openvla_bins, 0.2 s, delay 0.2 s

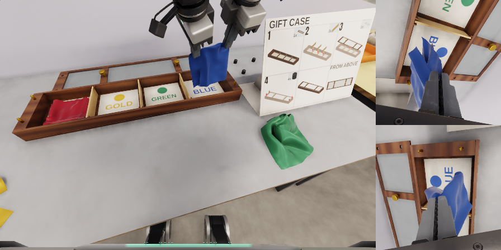R 119 -247 441, -9 29 95, 40 89 -24, 2. L 21 -210 421, 11 22 97, -40 -89 24, 3. Base. Head 0 52. Camera 413, 0 -61 -79

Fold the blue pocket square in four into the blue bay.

126 116 140 140 130 141 3 125 112 143 140 130 140 4 128 128 128 128 128
